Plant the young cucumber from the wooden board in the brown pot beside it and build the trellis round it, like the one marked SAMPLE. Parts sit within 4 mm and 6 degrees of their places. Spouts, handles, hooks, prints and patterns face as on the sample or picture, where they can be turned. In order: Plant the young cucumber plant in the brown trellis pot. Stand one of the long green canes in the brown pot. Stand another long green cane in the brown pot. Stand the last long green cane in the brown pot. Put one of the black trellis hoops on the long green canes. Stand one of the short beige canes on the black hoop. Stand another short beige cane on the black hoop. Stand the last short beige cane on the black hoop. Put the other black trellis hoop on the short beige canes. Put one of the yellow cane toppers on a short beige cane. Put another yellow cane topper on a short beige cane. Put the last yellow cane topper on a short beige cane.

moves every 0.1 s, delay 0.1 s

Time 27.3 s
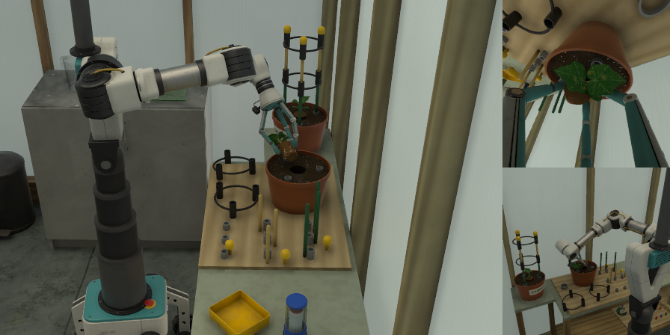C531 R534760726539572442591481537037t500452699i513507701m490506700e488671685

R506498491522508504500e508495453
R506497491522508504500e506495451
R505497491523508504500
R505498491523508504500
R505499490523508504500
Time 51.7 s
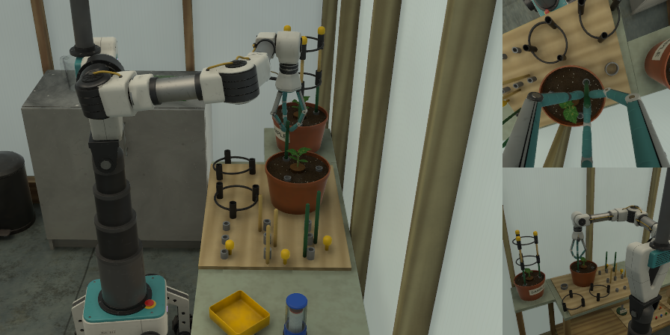C531 R530747732501600499578500562013t500488696i511507697m489508697e490668650

R499473500
R499464497t500491501i508504501
R502462489
R505467478500499500500i501501500
R508477468
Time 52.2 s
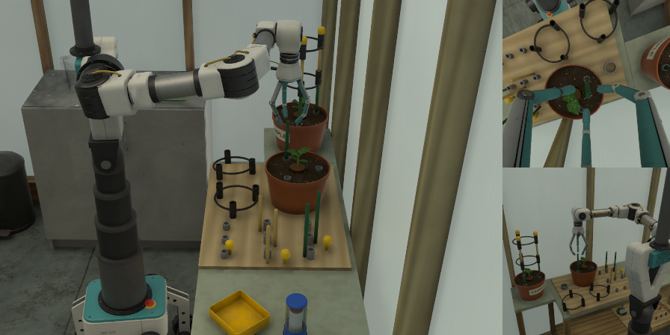C531 R531736731501600499578500562050t500469699i527516699m473516699e489663649

R510486458e494494469
R513495449500499500500t500499500
R515502442
R516509438500498500500
R517514436
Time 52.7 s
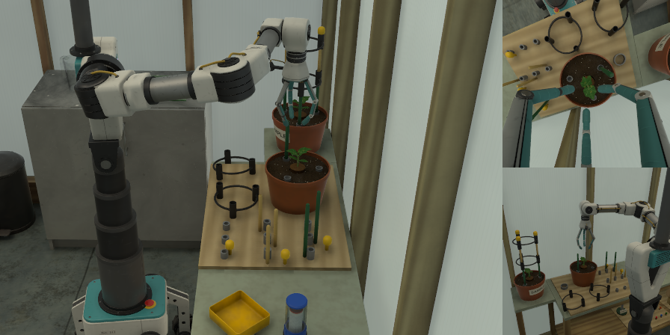C531 R535731714501600500578499563051t500468699i528516699m473516699e486661636

R517518437e488513459
R516521437499499500500e486513460
R516523438499499500500e486515463
R516525439500498500500e486517465
R516526439e487516469
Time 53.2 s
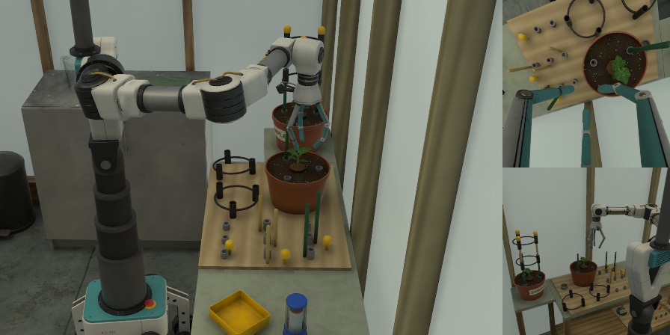C531 R542738688501600500576499565052t500468699i528516699m473516699e480666619

R516525440
R514524445500499500500
R512522451
R510517462499499500500
R507512473
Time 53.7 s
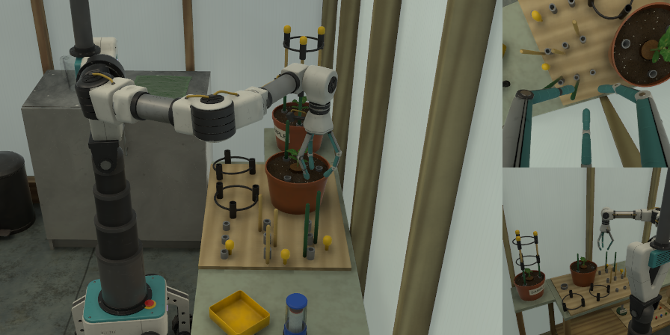C531 R548749665500600501575499566052t500468699i528516699m473516699e475673607

R504506485
R501502493
hold
hold
hold
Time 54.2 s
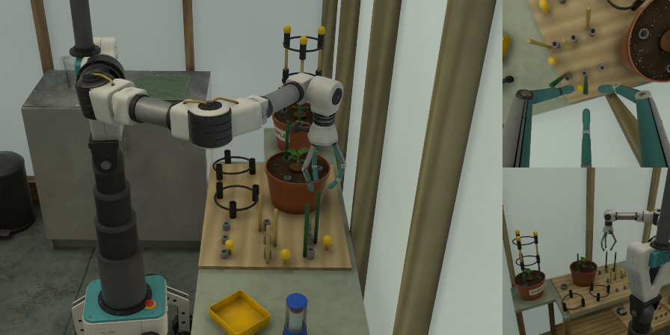C531 R550752657500600500575500566052t500468699i528516699m473516699e473675605

hold
R499504501t500505500i496497500m504497500
R499511501t500510500i491495500m509495500
R499520501t500511500i490494500m509494500
R499527501t500511500i490494500m509494500e501510500
R498526500t500511500i490494500m509495500
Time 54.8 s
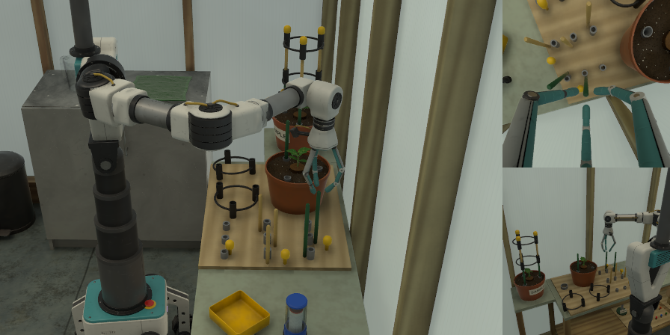C531 R550757657500600500575500566030t500479699i518511699m481511699e474676605

R498522500t500506500i495497500m505497500
R498514500t500504499i493496498m507497498
Rt500501500i499499500m501500500
Rt500503501i498499501m503499501
Ri502501501m498501501
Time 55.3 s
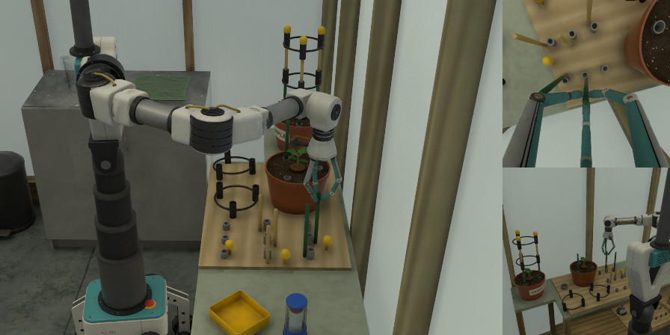C531 R550764657500600500575500566011t500488699i510505699m489506699e474679605

Rt500504499i493496498m506496498
Rt500510495i484491493m515491493
Rt500514494i480489491m519489492
R499497502t500513495i483490492m517490493
R499492503t500514494i480489490m520489491
R500485505i479488490m521488490
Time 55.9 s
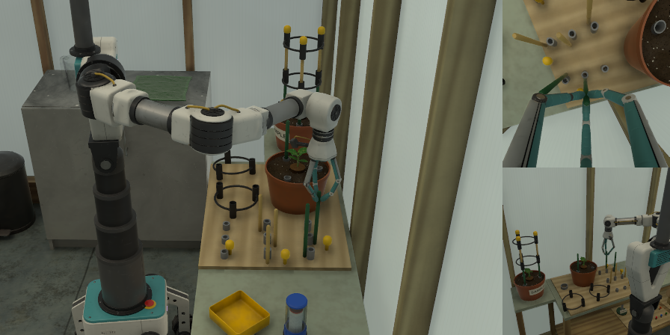C531 R550764657500600500575500566007t500491698i508504699m491505698e474679605

R503474510t500515494
R506464517500499500500i478488490
R509455525500498500500
R510449533500497500500e514479527
R511445539500497500500e515474533
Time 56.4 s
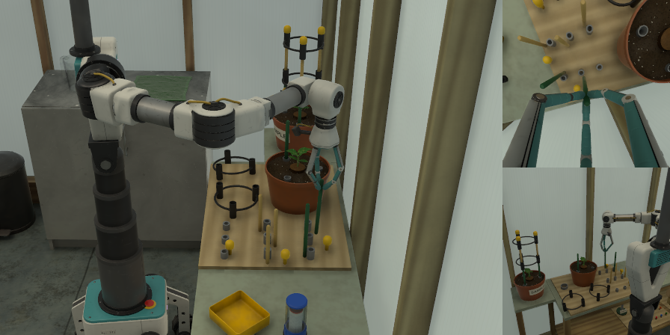C531 R552754661500600500574500567006t500491698i508504699m491505698e476675608

R510445544500497500500
R509448549500496500500
R507452553500496500500
R504459558500496500500
R501467563
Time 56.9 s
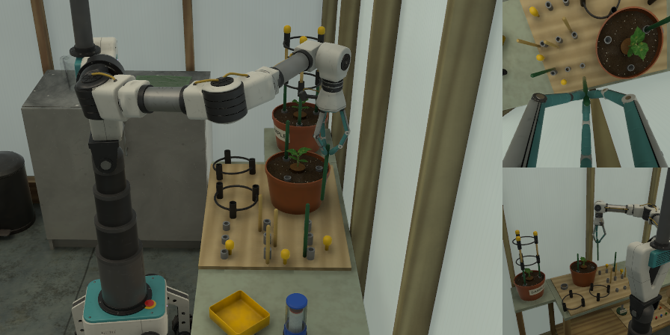C531 R557734678500600500571500571006t500491698i508504699m491505698e482666623

R498478567500497499500e513488552
R496488568500496499500
R495498564
R495505556500497500500t500514495i478487489m522488490
R496508544
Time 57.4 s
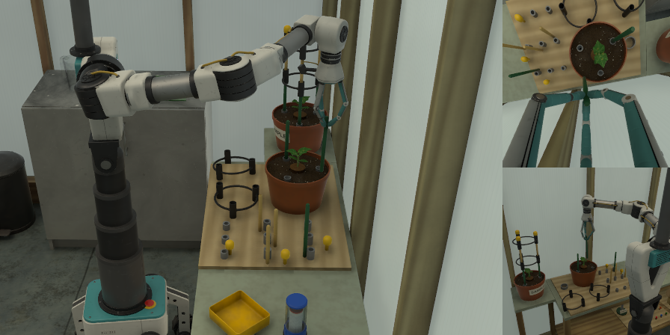C531 R557725704500600500567500574006t500491698i508504699m491505698e488661643

R497507532
R497505519
hold
hold
hold
